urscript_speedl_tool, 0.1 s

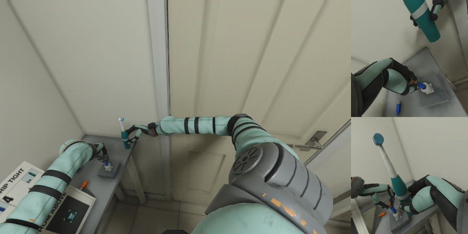R -217 497 431, -71 44 -55, -61 0 79, 21, tips 13 22 105, 18 55 105, 3 56 105. L -323 563 380, 0 100 0, 18 0 -98, 7, tips 14 -27 105, 20 -45 105, 6 -48 105. Base. Camera 676, 0 64 77, 100 -1 0

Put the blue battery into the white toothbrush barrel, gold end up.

speedl(in_tool([0.000, 0.000, 0.000, 0.00, 0.00, 0.00]), a=5) # right
rq_move(238) # right
set_thumb([0.000, 0.000, 0.000]) # right
set_index([0.000, 0.000, 0.000]) # right
set_middle([0.000, 0.000, 0.000]) # right
speedl(in_tool([-0.001, 0.000, 0.023, 0.00, 0.00, 0.00]), a=5) # left
rq_move(255) # left
set_thumb([0.000, 0.000, 0.000]) # left
set_index([0.000, 0.000, 0.000]) # left
set_middle([0.000, 0.000, 0.000]) # left
set_base([0.000, 0.000, 0.00])
